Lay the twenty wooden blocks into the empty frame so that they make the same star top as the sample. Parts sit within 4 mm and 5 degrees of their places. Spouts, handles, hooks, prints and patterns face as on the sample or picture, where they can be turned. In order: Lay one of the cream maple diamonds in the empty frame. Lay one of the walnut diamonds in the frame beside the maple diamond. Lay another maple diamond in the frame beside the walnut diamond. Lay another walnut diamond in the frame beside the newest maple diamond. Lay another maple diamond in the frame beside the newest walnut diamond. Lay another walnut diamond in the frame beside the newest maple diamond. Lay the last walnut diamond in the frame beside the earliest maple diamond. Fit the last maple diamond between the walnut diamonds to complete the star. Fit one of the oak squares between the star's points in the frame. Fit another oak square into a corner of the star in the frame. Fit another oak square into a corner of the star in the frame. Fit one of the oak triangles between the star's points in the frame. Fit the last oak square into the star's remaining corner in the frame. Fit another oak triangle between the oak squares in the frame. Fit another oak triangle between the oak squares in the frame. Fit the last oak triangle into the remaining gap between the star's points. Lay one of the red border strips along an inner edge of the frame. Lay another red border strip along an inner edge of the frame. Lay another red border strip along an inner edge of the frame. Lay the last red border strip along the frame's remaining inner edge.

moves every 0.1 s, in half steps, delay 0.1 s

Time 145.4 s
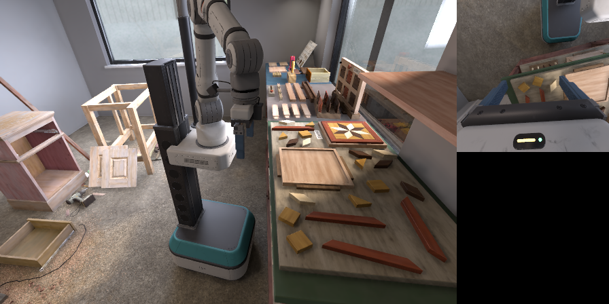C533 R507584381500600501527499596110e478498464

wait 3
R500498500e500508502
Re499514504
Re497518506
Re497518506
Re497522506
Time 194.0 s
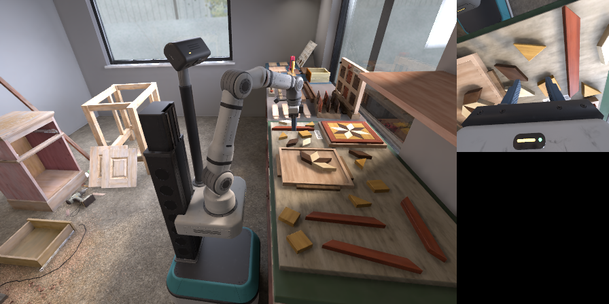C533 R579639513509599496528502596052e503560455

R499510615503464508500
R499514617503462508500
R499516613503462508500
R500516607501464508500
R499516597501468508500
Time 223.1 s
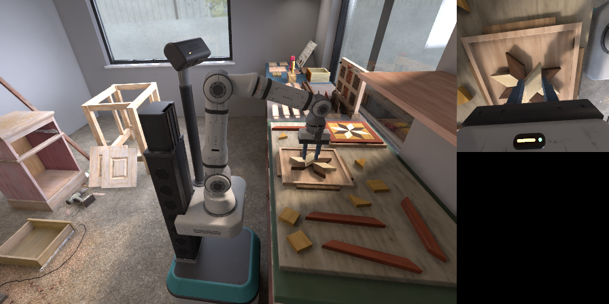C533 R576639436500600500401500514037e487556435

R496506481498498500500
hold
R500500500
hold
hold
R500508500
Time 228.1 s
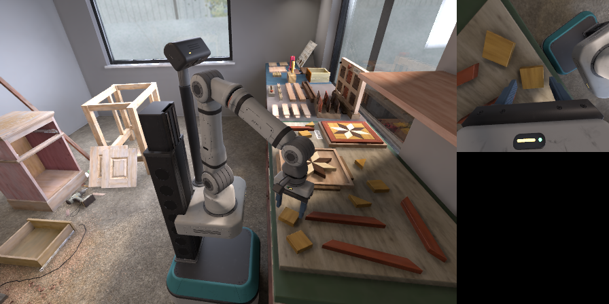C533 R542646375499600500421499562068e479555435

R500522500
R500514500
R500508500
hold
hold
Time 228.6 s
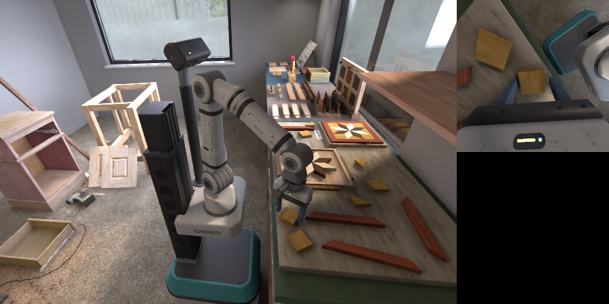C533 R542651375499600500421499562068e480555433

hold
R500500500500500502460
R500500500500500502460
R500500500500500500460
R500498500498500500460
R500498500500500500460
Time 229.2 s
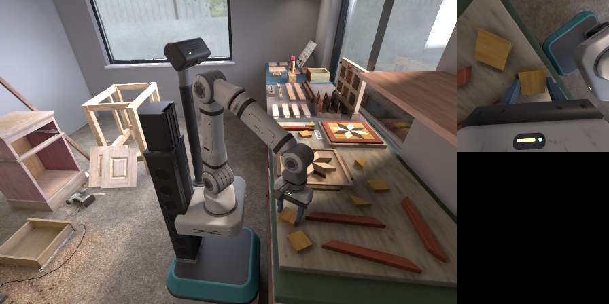C533 R542651375499600500421499562054e481555433

R500500500500500500490
R500488500500500500490
R500466500500500500490
R503448508500504500500
R509444523500512500500
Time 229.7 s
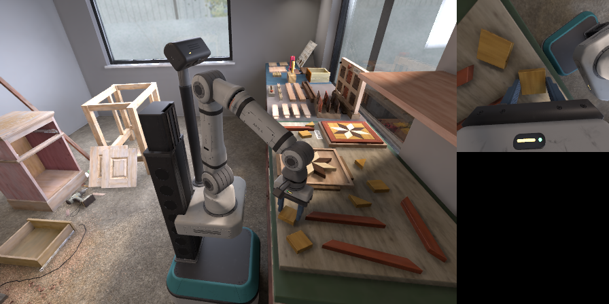C533 R542648375499600500421499562053e480555434

R516450546500524500500
R526462566500536500500
R532474583500544498500
R536482593500550498500
R537488600502552498500
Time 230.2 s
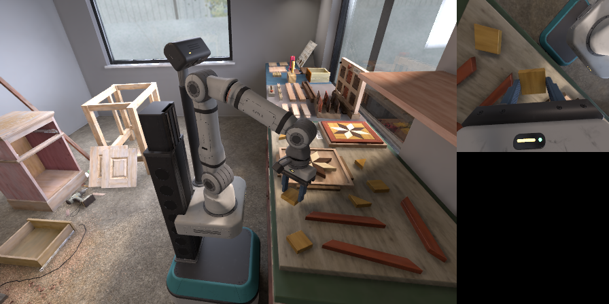C533 R547637387499600499438500578053e473556439

R537494600502554500500
R537502600502554500500
R537510602502554498500
R538516598502552498500
R536520592502548500500
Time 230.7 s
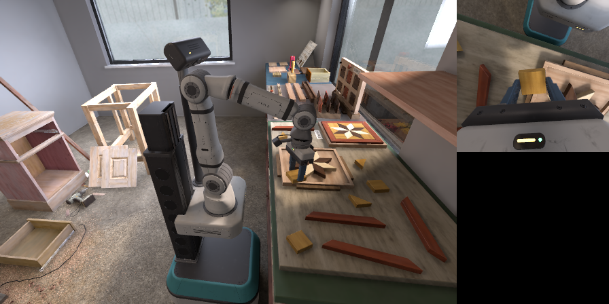C533 R556637412498600499479501598053e470556437

R530520579502540500500
R522518559502532500500
R513512538500520498500
R508506517500510498500
hold
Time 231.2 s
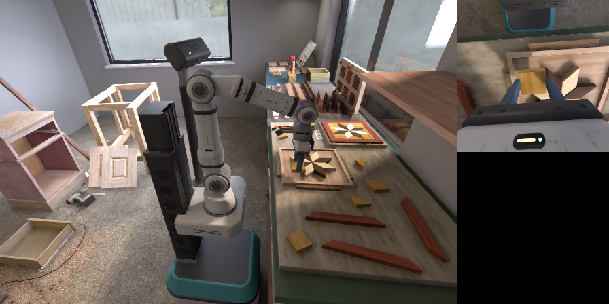C533 R562641429498600499511501599053e474555435

hold
R502510500
R502518500502498500500
R502524500
R500522500
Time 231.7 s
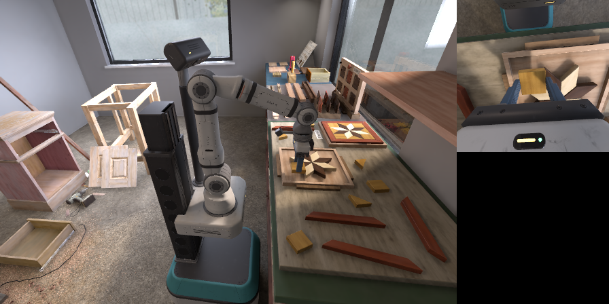C533 R563643430499600500512500599053e475555435

R502518502
R504514503
R502510502
R502506502
hold
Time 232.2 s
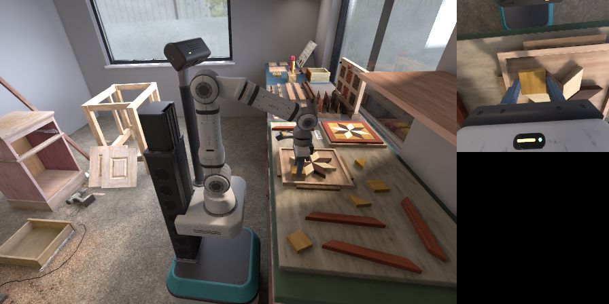C533 R563647430499600500512500599053e477555435

hold
R500500500
hold
hold
R500500500500500500510
R500500500500500500506
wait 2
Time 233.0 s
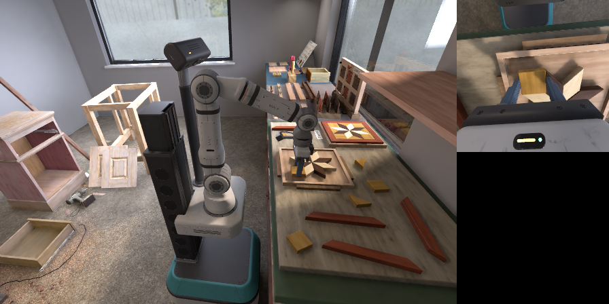C533 R563648431499600500512500599058e477555435

hold
hold
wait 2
R500488500
R498476498500500500509
R496476483500498500500
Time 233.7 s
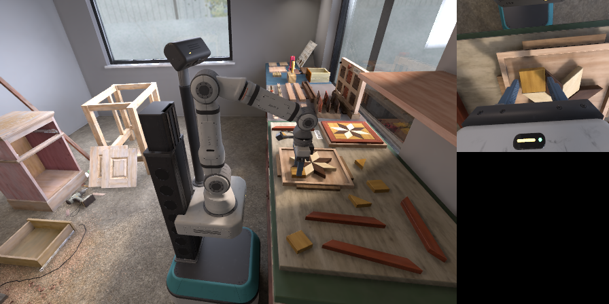C533 R563646431499600500512500599059e477555435

R491484464500494500500
R486486440500490500500
R480484421500486500500
R476482404500482500500
R475484396498480502500
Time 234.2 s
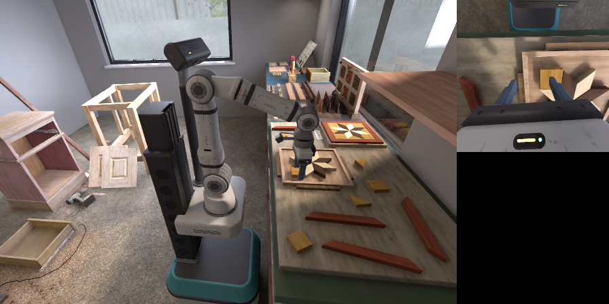C533 R560642418499600501504499600068e474555436

R474486392498480502500
R476490392498480502500
R474494392500480500500
R474500394498480500500
R474504394498480500500
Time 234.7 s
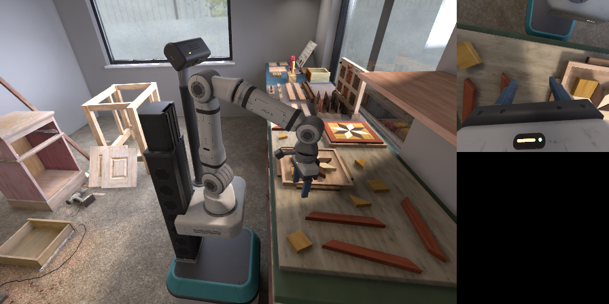C533 R554639391499600502486498599068e477555436

R476508394498480502500
R476512392498480500500
R476516392498482500500
R475518398500482500500
R478520406500482502500
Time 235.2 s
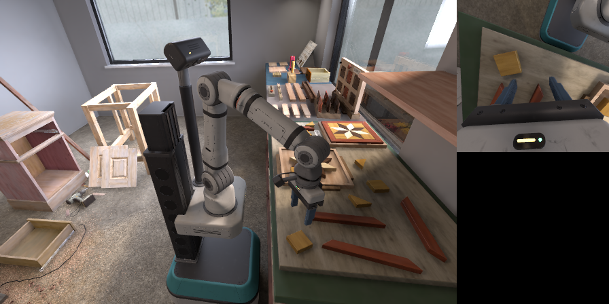C533 R548642365499600501470499595068e485556429

R481518427498486502500
R487512448498490502500
R493504473
hold
hold
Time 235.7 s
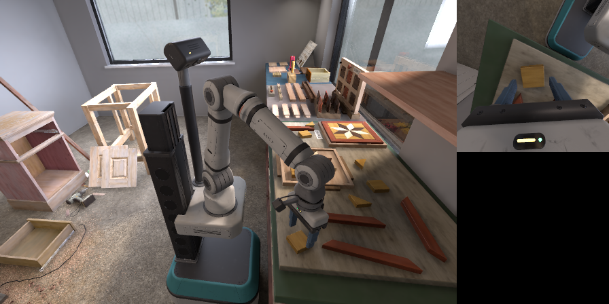C533 R544645351498600501461498592068e491557420

hold
hold
R500514500500500498500
R500526498498500498500
R500532498
R502526500
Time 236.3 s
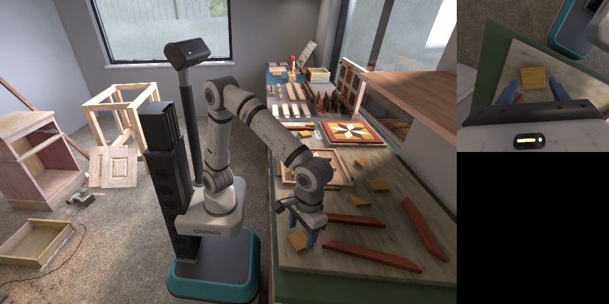C533 R544647351499600500461499592068e491557419

R500518500
R500512500
hold
hold
hold
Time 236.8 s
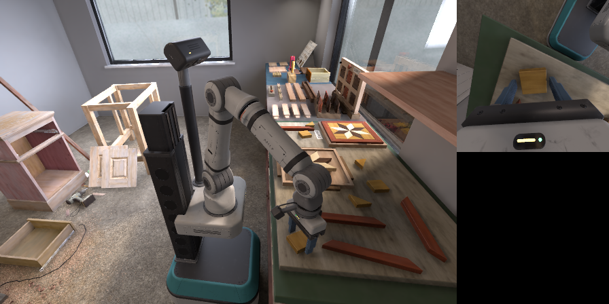C533 R545651351499600500462500592068e492557418

R500498502
R498496502500500500460
R498496502500500500460
R498498500500500500460
R500500500500500500460
R500500500500500500460
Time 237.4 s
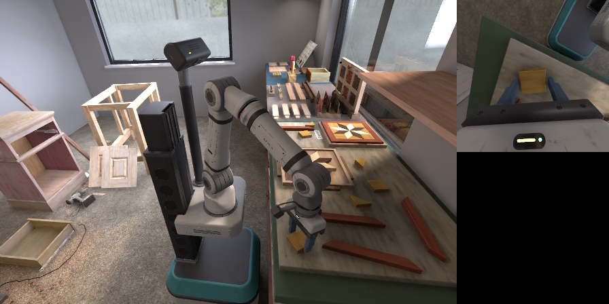C533 R544651351499600500462500592058e492557419

R500500500500500500490
R500496500500500500490
R502480500500500500490
R504460501
R512448514500502500500
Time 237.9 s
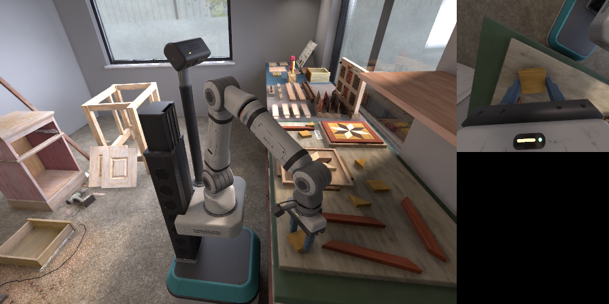C533 R544649351499600500462500592053e491557419

R522446533500506500500
R541458558500512500500
R553470575500516500500
R565480589502518498500
R568482596502518498500
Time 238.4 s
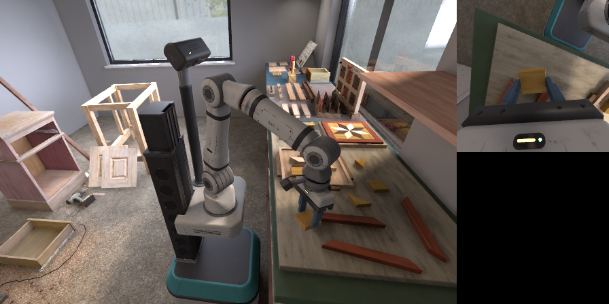C533 R553638363499600499470500595053e489556425

R570486600502518498500
R572490600500520500500
R572494600500520500500
R572498600502520500500
R572504600502520498500
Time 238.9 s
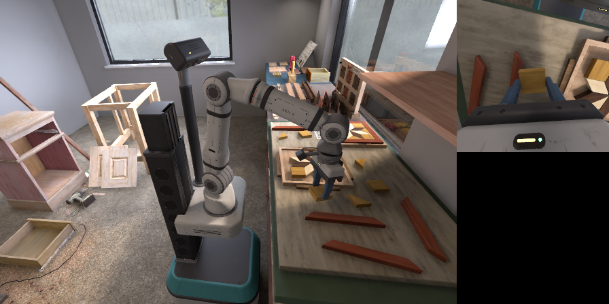C533 R571635388498600499486501599053e490556429

R572508600502520498500
R572512600502520498500
R572516598502520500500
R568518594500518500500
R561520587500516500500
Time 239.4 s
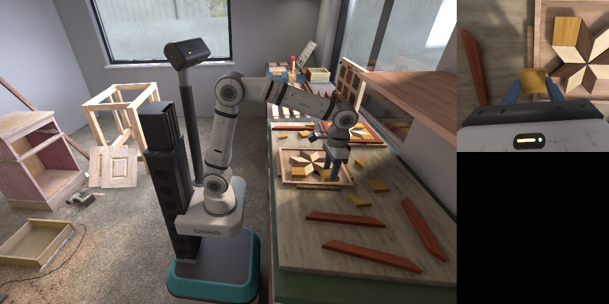C533 R588638413498600500503501600053e499557430

R547516569502514498500
R536512547502510498500
R519506525
hold
hold
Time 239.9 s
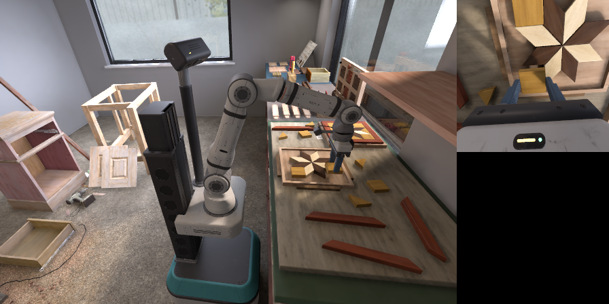C533 R597641426499600500512500599053e508560433

R500500498
hold
hold
R500508500500502500500
R500518500
R500524500
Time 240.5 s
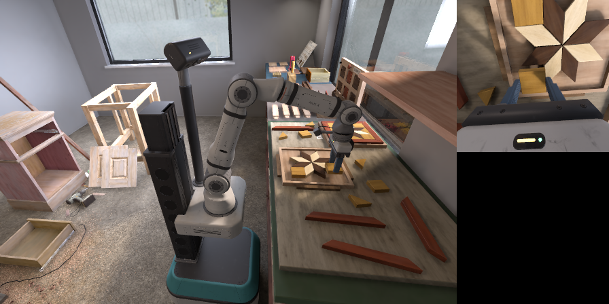C533 R597642426499600500513500599053e508560432

R500522500
R498518502
R498516502
R498510502
R500508502
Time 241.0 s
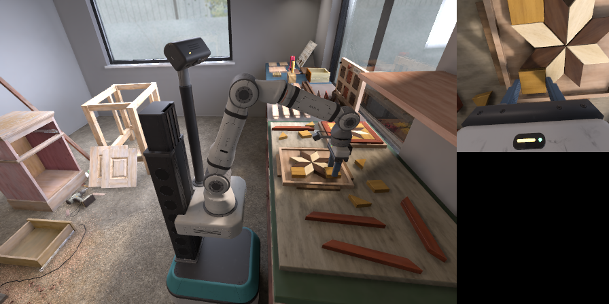C533 R597647426499600500513500599053e509560432

hold
hold
hold
R498498500500500500510
R500498500500500500506
hold
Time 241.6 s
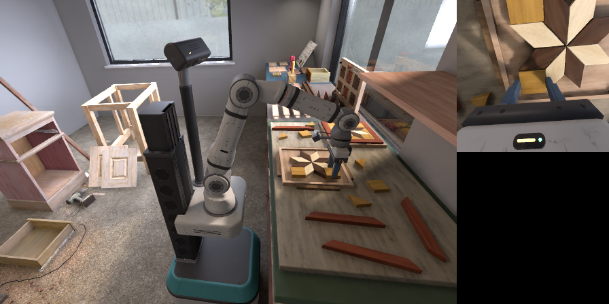C533 R597648426499600500513500599054e509560433

R500500500
hold
hold
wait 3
R500488500
R502478498500500500509
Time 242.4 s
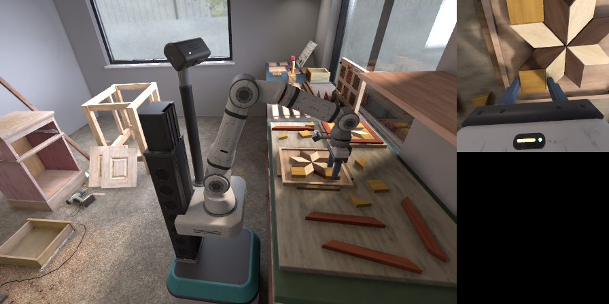C533 R597648426499600500513500599059e509560433

R515480492500498500500
R535492482500496500500
R560500470500492502500
R580500460500490500500
R595500452500488500500
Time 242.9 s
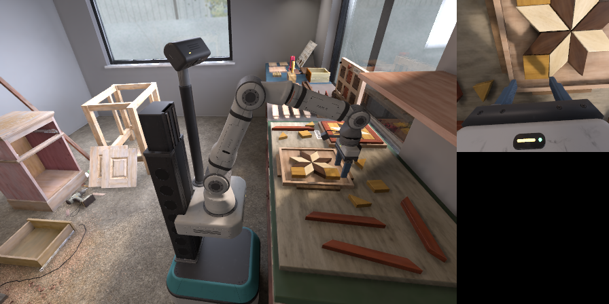C533 R605644422498600500509500600068e515562431

R600500446500488500500
R600500448500488500500
R591502453500490500500
R571500465500492498500
R550500474500494498500
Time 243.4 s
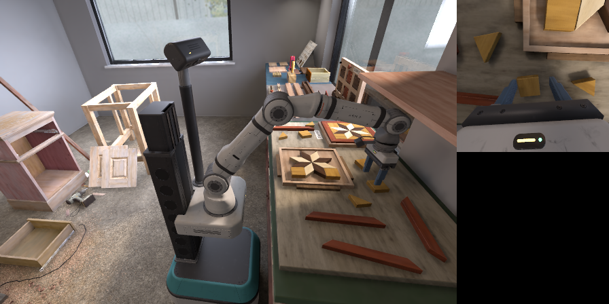C533 R629644410498600500499500600068e538575425

R524498485
R509500495
hold
hold
hold
R500512500498498500500
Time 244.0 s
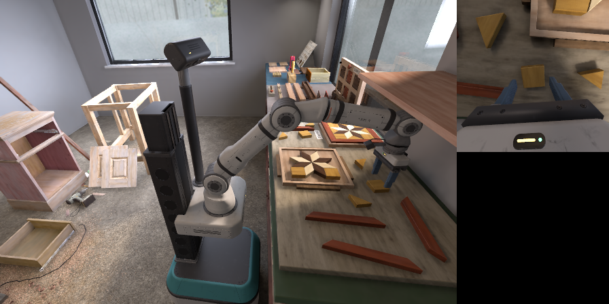C533 R634645407498600500497499600068e544580423

R500526500
R500530500
R498524500
R498516500
R500512500
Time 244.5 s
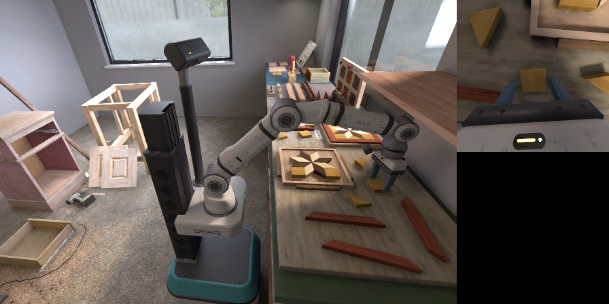C533 R634650407498600500496500600068e544580423

hold
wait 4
R500500500500500500460
R500500500500500500460
R500500500500500500460
hold
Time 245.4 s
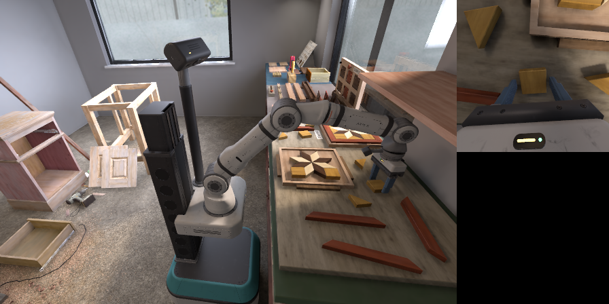C533 R634651407498600500496500600068e544580423

R498498500500500500460
R498498500500500500490
R500486500500500500490
R500466500500500500490
R495456509
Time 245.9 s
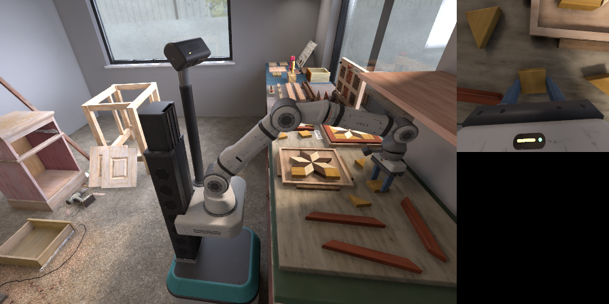C533 R634651407498600500496500600053e544580423

R485462522500502500500
R474474543500504500500
R462482562500506500500
R451484578500506500500
R444490587500506500500
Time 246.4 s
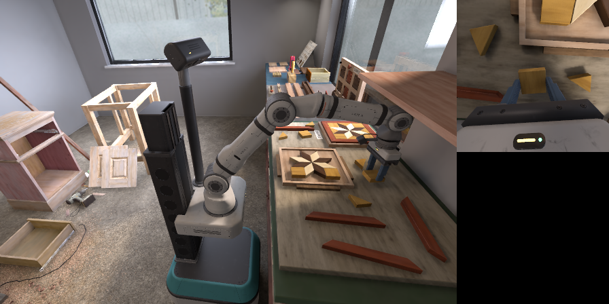C533 R629643415499600500499500600053e538575427

R442490591500508500500
R441488593500508500500
R441484593502508500500
R441480593502508500500
R444486591502508502500
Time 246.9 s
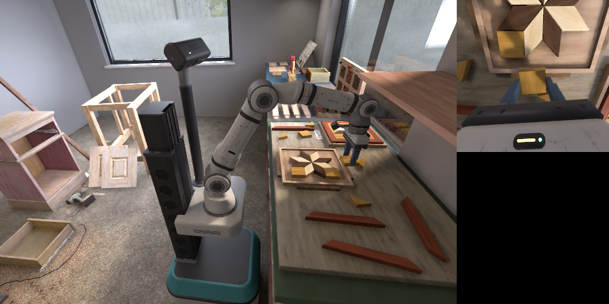C533 R615640438499600499505501600053e524566436

R446502586500508502500
R456518571
R465516554502504500500
R479510534
R490504515
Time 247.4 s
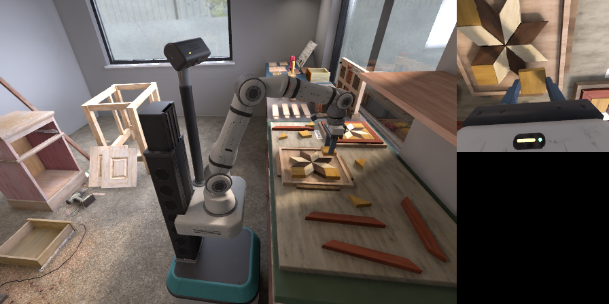C533 R603640457498600499511501599053e514562441

hold
hold
hold
R502508500500502500500
R502518502
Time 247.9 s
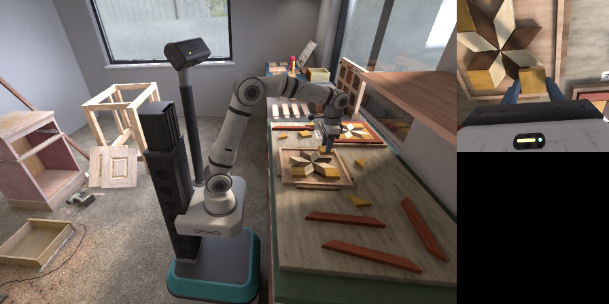C533 R601641459498600500511500599053e513562441

R502524502
R500522500
R498518500
R498514500
R498510500
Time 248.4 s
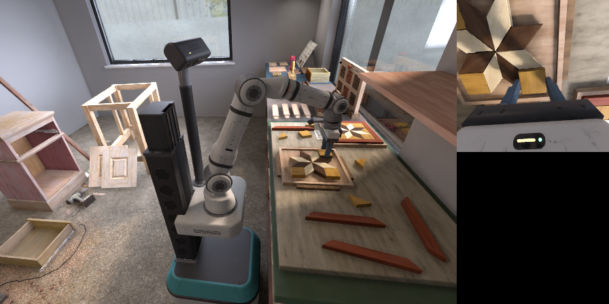C533 R602646459498600500512500599053e515562442

R498508498
hold
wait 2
R500500500500502500510
R500500500500502500506
hold
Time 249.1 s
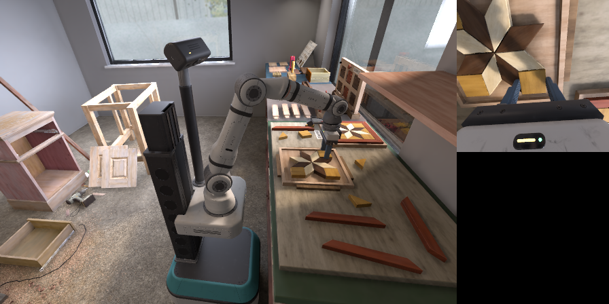C533 R601648459498600500513500599053e515562442

hold
hold
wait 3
R500486502
R499476504500498500493
R502476518500494500500
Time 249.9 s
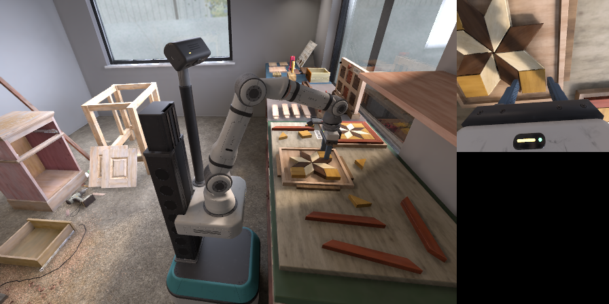C533 R601647459498600500513500599059e515562442

R505484537500490500500
R510486564500482500500
R513484584500476500500
R515484601500472500500
R516486609500470500500
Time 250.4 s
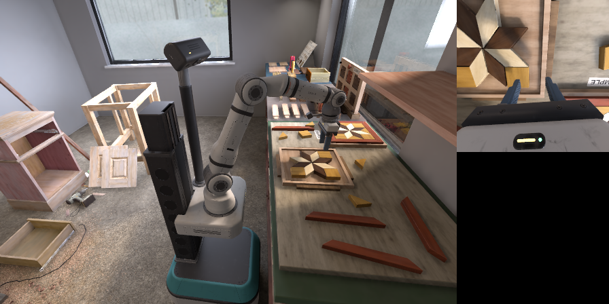C533 R603642470498600499501501600052e517563446

R516486611500468500500
R517490613500468500500
R518496611500468500500
R516500611502468500500
R516504611502468500500
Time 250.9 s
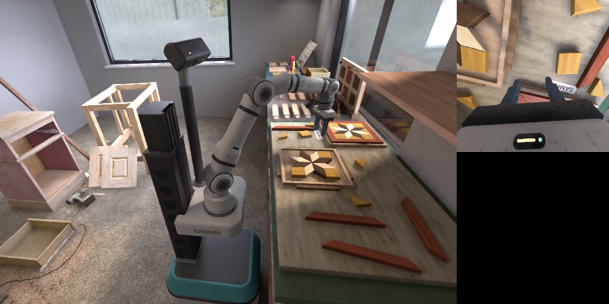C533 R607639498498600498474501597052e525570458

R518508611502468498500
R517512613500468500500
R516516611500468500500
R517520605500470500500
R514518595502474498500
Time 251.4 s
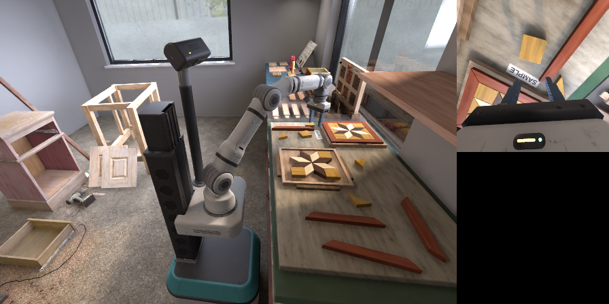C533 R611641526498600498448501586052e536583474

R510514574502480500500
R507510553500486500500
R505506527500492500500
R501502510
hold
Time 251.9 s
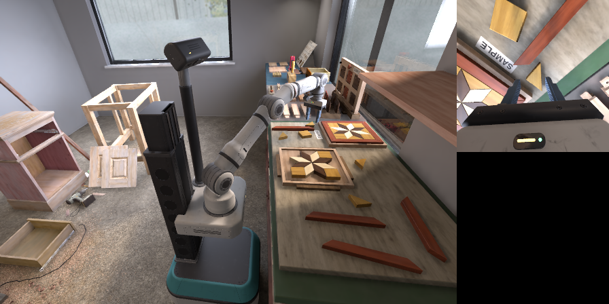C533 R614645543499600498435501576052e543597486

hold
hold
R502510500502500500500
R504522501502498500500
R502528500
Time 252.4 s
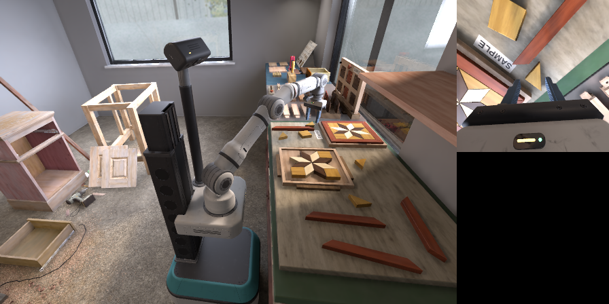C533 R614646543499600499435500576052e542597486

R500524500
R498516500
R500510500
hold
hold
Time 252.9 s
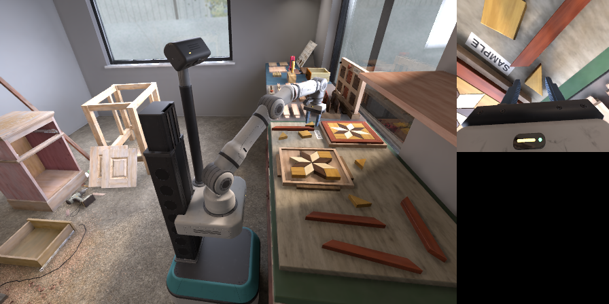C533 R614651543499600499434500576052e542597486

hold
R500500500500500500460
R500500500500500500460
R500500500500500500460
R500500500500500500460
R500500500500500500460
hold
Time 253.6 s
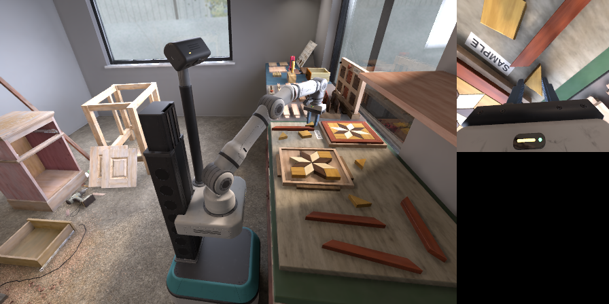C533 R614651543499600499434500576037e542597486

R500488500
R500466500
R495448491500504500500
R491444475500508500500
R482450451500514500500
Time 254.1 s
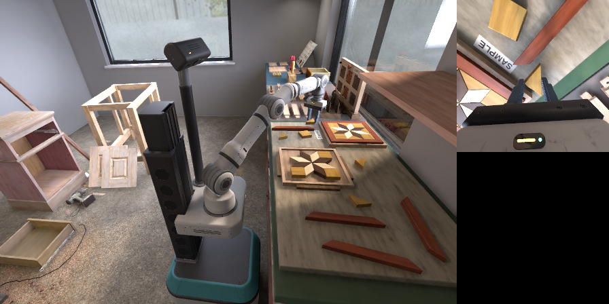C533 R614644542499600499436500577036e542597486

R475464430500520500500
R467476413500526500500
R465482401500530500500
R461484394500532500500
R461486394500532500500
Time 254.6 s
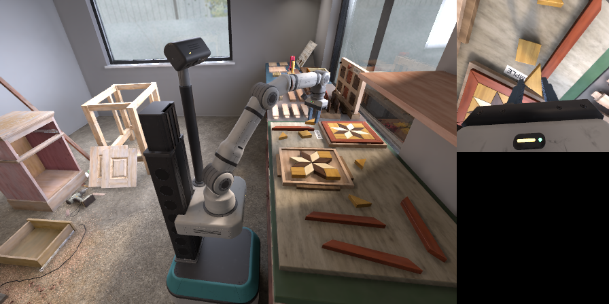C533 R607637522499600500453500588036e532579472

R461490394500532500500
R461496396498532502500
R461500394498532502500
R461504394498530502500
R461508394500530500500
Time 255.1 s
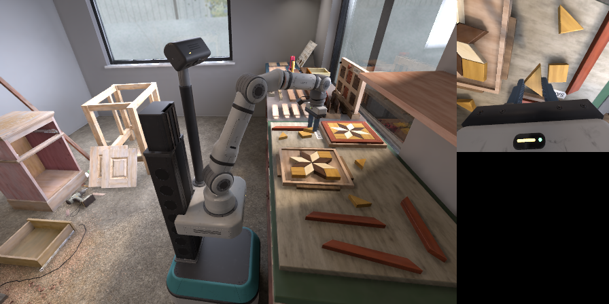C533 R597636496499600500479500598036e517565455

R461512394500532500500
R463516398500532500500
R466518405498528500500
R472516420498524500500
R478512439498518502500
